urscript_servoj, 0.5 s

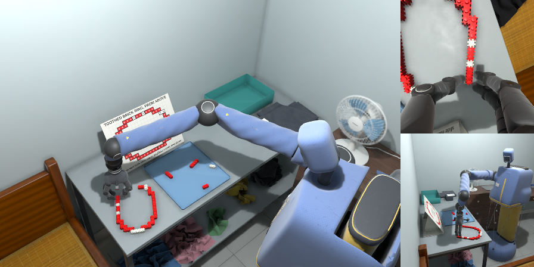R joints 99 -10 -112 56 -73 20 110, 888 243 830, 2 4 -100, 68 73 4, 23, tips 0 -23 177, 15 22 179, -15 22 178. Torso joints 596. Base. Camera -61 921 2320, 41 -59 -69, -80 -60 3
servoj([1.7292, -0.1688, -1.9517, 0.9741, -1.2684, 0.3449, 1.9256])
rq_move(217)
set_thumb([0.000, -0.023, 0.177])
set_index([0.015, 0.022, 0.179])
set_middle([-0.015, 0.022, 0.178])
set_torso([0.596])
set_base([0.000, 0.000, 0.0000])

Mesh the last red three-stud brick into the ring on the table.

servoj([1.7744, 0.0598, -1.9459, 1.2978, -1.2409, 0.2855, 1.9093])
set_thumb([0.000, -0.023, 0.176])
set_index([0.015, 0.022, 0.178])
set_torso([0.595])
set_base([0.000, 0.000, 0.0002])
